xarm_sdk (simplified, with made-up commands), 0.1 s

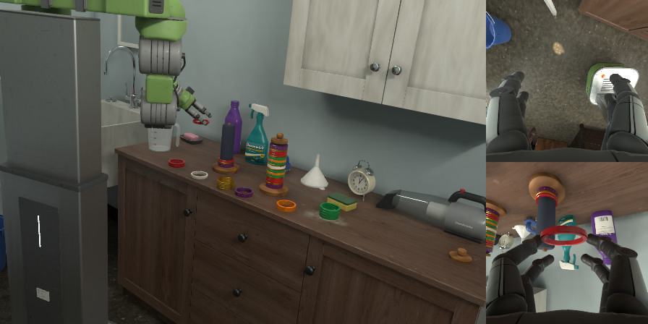R 664 -42 223, 59 -48 -65, 63 78 0, 65, tips 18 -44 147, 18 37 147, -18 31 146, -18 -31 146. L 364 478 58, 0 0 -100, 0 -100 0, 126, tips 18 74 147, 18 -74 147, -18 -74 147, -18 74 147. Base. Camera -987 -876 646, 89 34 -31, 39 -92 9
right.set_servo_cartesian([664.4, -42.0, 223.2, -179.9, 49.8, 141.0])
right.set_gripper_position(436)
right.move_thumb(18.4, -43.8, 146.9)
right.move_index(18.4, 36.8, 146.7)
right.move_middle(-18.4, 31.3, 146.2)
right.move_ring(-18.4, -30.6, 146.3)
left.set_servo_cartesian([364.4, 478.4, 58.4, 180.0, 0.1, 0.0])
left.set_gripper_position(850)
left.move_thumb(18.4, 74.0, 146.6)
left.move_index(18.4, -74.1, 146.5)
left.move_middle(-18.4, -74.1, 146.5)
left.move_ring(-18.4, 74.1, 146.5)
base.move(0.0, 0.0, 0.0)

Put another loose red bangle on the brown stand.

right.set_servo_cartesian([680.9, -86.9, 255.4, -179.7, 49.8, 138.1])
right.set_gripper_position(338)
right.move_thumb(18.4, -40.2, 146.8)
right.move_index(18.4, 32.8, 146.7)
right.move_middle(-18.4, 32.3, 146.2)
right.move_ring(-18.4, -30.7, 146.2)
left.set_servo_cartesian([364.4, 478.5, 58.5, 180.1, 0.0, 0.0])
base.move(-0.2, -0.2, 0.0)
